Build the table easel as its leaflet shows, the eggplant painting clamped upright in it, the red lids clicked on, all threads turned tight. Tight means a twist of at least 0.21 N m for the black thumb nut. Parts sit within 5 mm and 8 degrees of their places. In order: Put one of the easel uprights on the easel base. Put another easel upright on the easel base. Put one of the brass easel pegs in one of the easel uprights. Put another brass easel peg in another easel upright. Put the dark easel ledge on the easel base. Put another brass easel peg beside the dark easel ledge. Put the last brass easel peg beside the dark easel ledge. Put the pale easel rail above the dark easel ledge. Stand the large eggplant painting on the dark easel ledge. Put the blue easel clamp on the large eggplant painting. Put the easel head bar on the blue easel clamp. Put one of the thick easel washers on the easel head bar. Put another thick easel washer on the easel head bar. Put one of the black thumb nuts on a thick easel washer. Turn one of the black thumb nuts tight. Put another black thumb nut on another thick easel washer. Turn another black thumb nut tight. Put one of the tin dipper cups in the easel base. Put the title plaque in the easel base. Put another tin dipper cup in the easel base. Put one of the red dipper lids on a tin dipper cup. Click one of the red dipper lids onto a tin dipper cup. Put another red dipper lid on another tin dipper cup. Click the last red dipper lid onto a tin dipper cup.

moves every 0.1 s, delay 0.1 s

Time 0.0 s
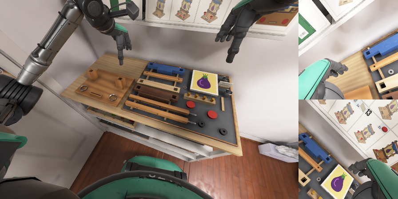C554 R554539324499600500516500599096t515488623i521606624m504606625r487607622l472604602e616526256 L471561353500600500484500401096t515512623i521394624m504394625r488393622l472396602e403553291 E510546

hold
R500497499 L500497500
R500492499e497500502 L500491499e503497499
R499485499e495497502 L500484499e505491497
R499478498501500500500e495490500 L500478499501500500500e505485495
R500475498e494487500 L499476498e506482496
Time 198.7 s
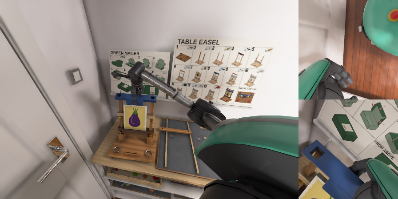C531 R478581379493599489494511599051t514511624i524581625m506573624r490542553l478542550e555565329 L428743173527572436551433446025t515473624i521433626m504434625r488432622l473430609e449611182 E464531

R500510501
R500508501497499502500
R501506501498499501500
R501504500499499501500
R501501500
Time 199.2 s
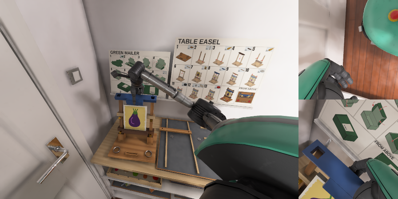C531 R478581377494599489494511599051t514513624i524583625m506574624r490542554l478542551e555565329 L428742172527572435551433446025t515473624i521433626m504434625r488432622l473430609e449611181 E464531

R501500499
R500500498
R500500496
R500499495
R500499495
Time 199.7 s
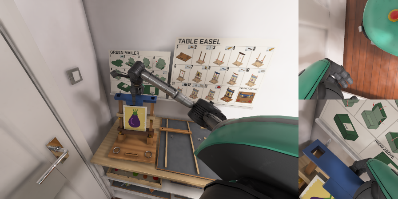C532 R478581375493599488494512599051t515513624i524583625m506574624r490542554l478542551e556565328 L428742172527571435551432446025t515473624i521433626m504434625r488432622l473430609e449611181 E464531

R500500496
R500500496
R500499496
R500499496
R500499496
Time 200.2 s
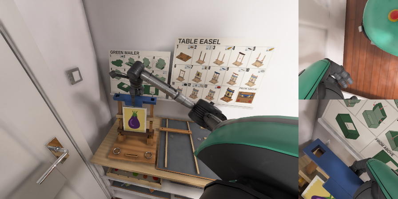C532 R477580372493599488494512599051t515513624i524583625m506574624r490542555l478542551e556565328 L428742172527571435551433446025t515473624i521433626m504434625r488432622l473430609e449611181 E464531

R500499496t500517498
R500498496
R500498496
R500498496
R500498497
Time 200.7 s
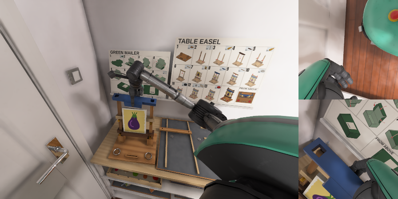C532 R477579369493599488493512599051t515513624i524583625m506574624r490543556l478542551e556566328 L428742172527571435551432446025t515473624i521433626m504434625r488432622l473430609e449611181 E464531

hold
R500499499t499516498
hold
hold
hold
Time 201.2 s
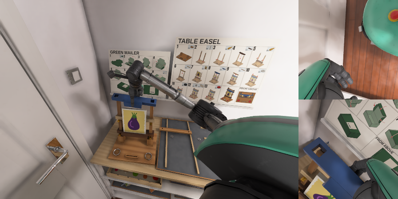C532 R477579368492599488493512599051t515513624i524583625m506574624r490543556l478542551e556566328 L428742172527571435551432446025t515473624i521433626m504434625r488432622l473430609e449611181 E464531

R500498499
R500497498
R500495497
R499493495
R499490491
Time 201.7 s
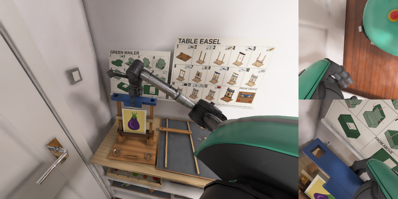C532 R477577367492599488493512599050t512513624i525583625m506574624r490543556l478542551e556565328 L428742172527571435551432446025t515473624i521433626m504434625r488432622l473430609e449611180 E464531

R499488488
R499488485e501492503
R498489483t504516498m500498499e501492503
R499490483499500502500
R500491483497499504500
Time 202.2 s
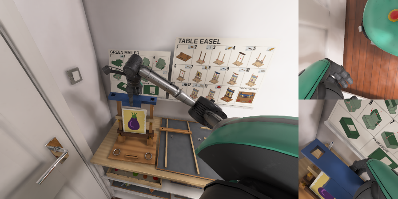C532 R476571358491599487493512599050t513514624i525583625m506574624r490543556l478542551e556563329 L428742172527571435551432446025t515473624i521433626m504434625r488432622l473430609e449611180 E464531

R503493485495499506500
R506495486493499509500
R511500487491498511500
R515504488491498511500
R520509488491498511500
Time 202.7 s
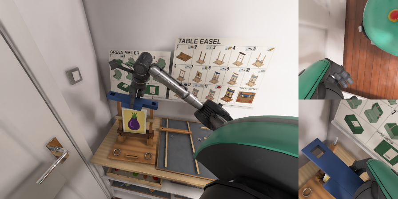C532 R480570350475593474487523596050t513514624i525583625m506574624r490543556l478542551e566566325 L428742172527571435551432446025t515473624i521433626m504434625r488432622l473430609e449611180 E464531

R524513487492498510500
R528518487493499508500
R529522487494499506500
R529523488496499503500e540497470
R529525490497499501500t504515499i498488500e527512468
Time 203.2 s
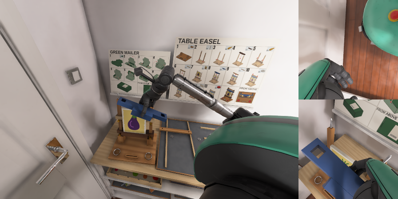C532 R494580343464586463481532593050t513514624i525583625m506574624r490543556l478542551e590566311 L428742172527571435551433446025t515473624i521433626m504434625r488432622l473430609e449611180 E464531

R529526492
R529527493498500499500
R529528494499500498500
R529529495500501497500
R529529496500501496500
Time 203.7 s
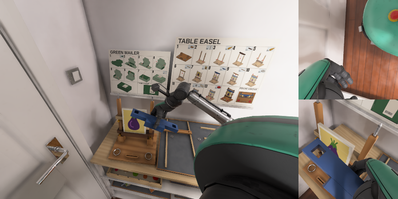C532 R509595340464585461482534592050t515514624i524583625m506574624r490543556l478542551e597579291 L428742172527571435551432446025t515473624i521433626m504434625r488432622l473430609e449611181 E464531

R528528497500500496500
R527528498501500496500
R526529499501501495500
R526529500501501494500
R526529501502501494500
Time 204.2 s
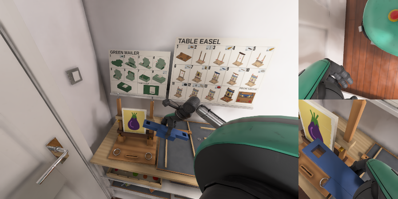C532 R525612339471588463486534593050t515514624i524583625m506574624r490543556l478542551e600583275 L428742172527571435551432446025t515473624i521433626m504434625r488432622l473430609e449611181 E464531

R525529503502501494500
R525530504502501494500
R524530505502501493500
R523530506503501493500
R523530507503501493500
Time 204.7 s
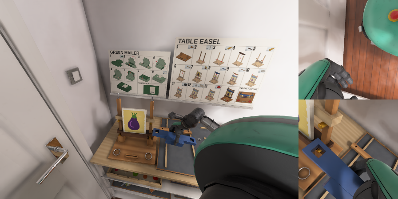C532 R538628342481592467492532594050t515514624i524583625m506574624r490543556l478542551e602583267 L428742172527571435551432446025t515473624i521433626m504434625r488432622l473430609e449611181 E464531

R522529509503501492500
R521529510503501492500e502497502
R519529511503502492500
R517529511503502493500
R513526510502501494500
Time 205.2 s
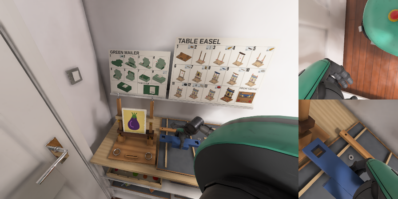C532 R550645347493596472498528596050t515514624i524583625m506574624r490543556l478542551e602583267 L428742172527571435551432446025t515473624i521433626m504434625r488432622l473430609e449611180 E464531

R510522507502501496500t501515498m500498500
R506517505502501497500
R503511502
R501506500
R500502500
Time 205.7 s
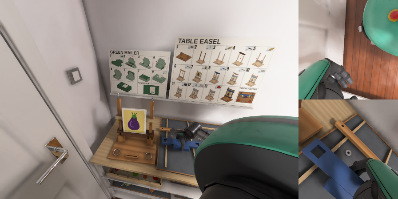C532 R553654349497596473501527596050t514514624i524583625m506574624r490543556l478542551e600585268 L428742172527571435551432446025t515473624i521433626m504434625r488432622l473430609e449611180 E464531

hold
hold
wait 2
R500501500
R500505499501500500500
R500508499502500500500
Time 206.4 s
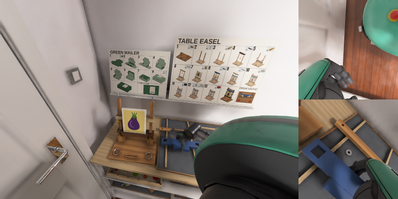C532 R553655350497597474501526597050t514514624i524583625m506574624r490543556l478542551e600585268 L428742172527571435551432446025t515473624i521433626m504434625r488432622l473430609e449611180 E464531

R500510498502501500500
R500510499
R500508499501500500500
R500505500
hold
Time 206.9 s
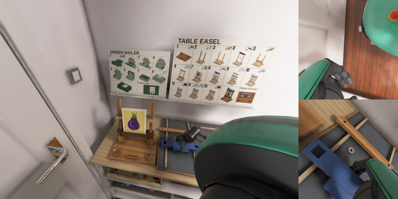C532 R553660349497597476501524597050t514514624i524583625m506574624r490543556l478542551e599587266 L428742172527571435551432446025t515473624i521433626m504434625r488432622l473430609e449611180 E464531

R500500500
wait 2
R500500500t502511499i499491500
Rt501504500i500497500m500499500
Rt500499500i500501500m500501500
Rt500499500i500501500m500502500
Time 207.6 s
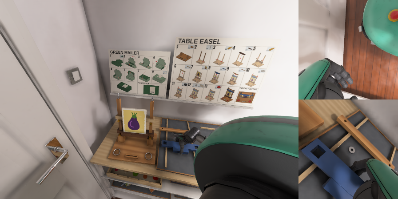C532 R553661349497597476501524597052t514512624i524584625m506575624r490543556l478542551e599587267 L428742172527571435551432446025t515473624i521433626m504434625r488432622l473430609e449611180 E464531

Rt500499500i500501500m500502500
Rt500498500i500502500m500503500
Rt500495500i500505500m500508500r500499501l500499501
Rt501489500i499512500m500517501r500500503
Rt501487500i499517499m500522500r500499504l500499504
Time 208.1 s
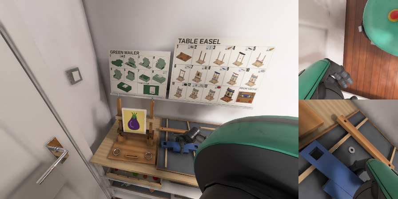C532 R553660349497597476501524597067t514506625i524590626m506586625r490542557l478541551e599587267 L428742172527571435551432446025t515473624i521433626m504434625r488432622l473430609e449611180 E464531

Rt501491500i499516498m500519499r500497504
Ri500512498m500512499r500498506l501499506
Ri501500500
Ri500493501m500505500l501499504
Ri500491502m500503501r500500502
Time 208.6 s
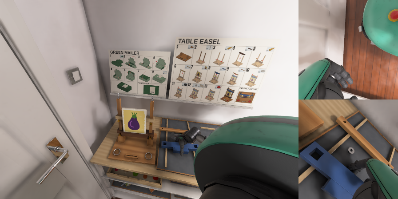C532 R553660350497597477501523597090t515497625i524602625m506601624r490540565l479539558e599587267 L428742172527571435551432446025t515473624i521433626m504434625r488432622l473430609e449611181 E464531

Ri500494501
R501501499i500497500m500502501
R501501499m500501501
R500501500m500500501
R500500500m500499500
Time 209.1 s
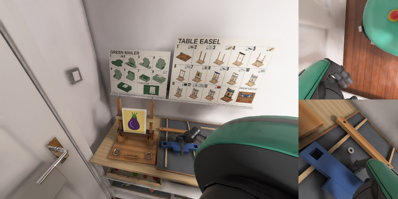C532 R553660350497597477501523597087t515497625i524596625m506601625r490540566l479539559e599587266 L428742172527571435551432446025t515473624i521433626m504434625r488432622l473430609e449611181 E464531

Rm500498500
R500500499
Rm500497500
R500499500m500497500
R500498500502501502500
R501498500504503503500
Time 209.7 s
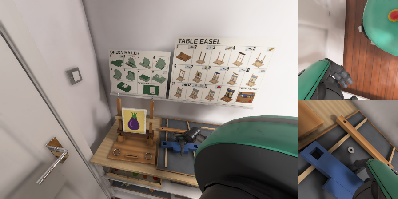C532 R553659349496597477501523597085t515497625i524596625m506597625r490540566l479539559e599587266 L428742172527571435551432446025t515473624i521433626m504434625r488432622l473430609e449611180 E464531

R502499500506504505500
R503498500508505507500
R504498499508505507500
R503498499508505507500
R503499500509506507500
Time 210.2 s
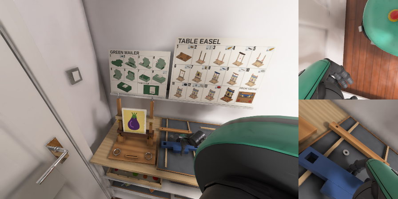C532 R554659350484598490508512599085t515497625i524596625m506597625r490540566l479539559e598588255 L428742172527571435551432446025t515473624i521433626m504434625r488432622l473430609e449611180 E464531

R503499500509506506500
R502499499507504505500
R501499500505503504500
R501500500
hold
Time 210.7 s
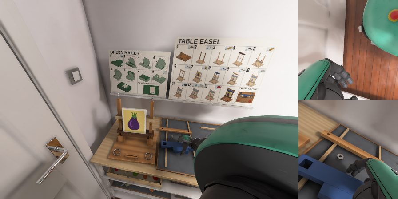C532 R555658350475597504515500599085t515497625i524596625m506597625r490540566l479539559e595590247 L428742172527571435551432446025t515473624i521433626m504434625r488432622l473430609e449611180 E464531

hold
hold
R499501500500498500500t500504500i500494500m500495500
R500502501500496500500
R500502501500496500500t500504500i500495500m500495500
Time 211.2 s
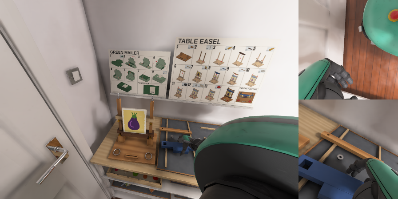C532 R555659350475597503513500599077t515500625i524591625m506593625r490540566l479539559e596589248 L428742172527571435551432446025t515473624i521433626m504434625r488432622l473430609e449611181 E464531

R500502501500497500500t500504500i500498500m500497500
R500501500500498501500i500497500
Rt500509500i500494500m500495499r500500498l500500498
Rt500501500i500499500m500499500r500500501l500500501
Ri500502500r500500501l500500501
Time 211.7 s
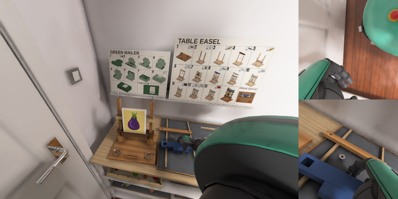C532 R555659350474596503509500600066t515507625i524587625m506588625r490540566l479539559e597588250 L428742172527571435551432446025t515473624i521433626m504434625r488432622l473430609e449611180 E464531

Rt500501499i500499500m500497500
Rt500503500i500499500m500495500
Rt500504500m500495500
Rt500505500i500501500m500500501
Rm500501500
Rt500503500i500498500m500498500
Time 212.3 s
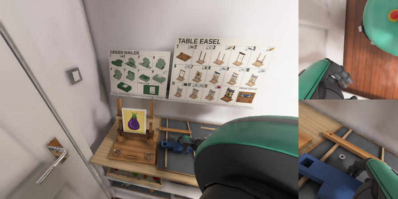C532 R555659350474596503510500600062t515510624i524587625m506585626r490540566l479539560e597588250 L428742172527571435551432446025t515473624i521433626m504434625r488432622l473430609e449611180 E464531

Rt500509500i500494500m500493499r500500498l500500498
Rt501516499i500490500m500489499r500500497l501500497
Rt501518498m500490498r500500497
Rt501519498i499490500m500488498r500500497l501501497
Rt501519497r500500497
Rr500500497l500500498
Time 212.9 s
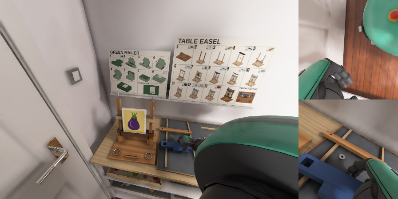C532 R555659350474596503510500600057t515512625i524584626m507583625r490540562l479540556e597588250 L428742172527571435551432446025t515473624i521433626m504434625r488432622l473430609e449611180 E464531

Rr500500497l500500498
hold
R500497500r500501497l500501498
R499494500
R498487500499500500500e506494502
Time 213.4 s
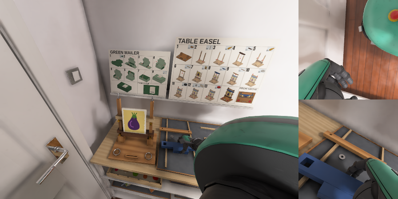C532 R555658350474596503510500600057t515511624i523583626m507583625r490541558l479540553e597588249 L428742172527571435551432446025t515473624i521433626m504434625r488432622l473430609e449611180 E464531

R496482497r499501499l500501498
R491476492497499499500
R484472487494498499500
R474469482492497499500r500501499
R466468479491496500500
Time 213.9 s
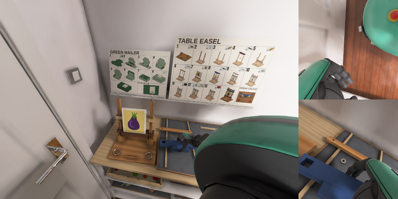C532 R550647346475597496508506600057t515511624i523583626m506583625r490542557l478541551e601584250 L428742172527571435551432446025t515473624i521433626m504434625r488432622l473430609e449611180 E464531

R461465480490496500500e505497518
R458462482490496501500e503500527
R457458488491496503500e500503534
R458456493493497504500
R459453498495497504500
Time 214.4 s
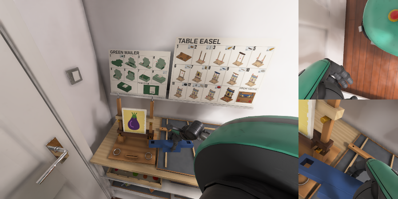C532 R528626336474594479500522597057t515511624i523583626m507583625r490542556l478541551e601585264 L428742172527571435551432446025t515473624i521433626m504434625r488432622l473430609e449611180 E464531

R460451503496498504500
R462451508497498505500
R464451511498499506500e485491556
R465450514499500505500e483485556
R466450517500500505500e479481554
